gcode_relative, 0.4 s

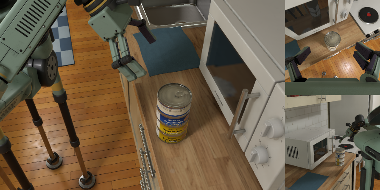R 557 76 250, 60 20 -78, 31 -95 0, 120. Camera 834 -359 664, -38 58 -72, 84 55 0

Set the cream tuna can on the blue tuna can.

G91 G1 X-2.1 Y0.5 Z3.8
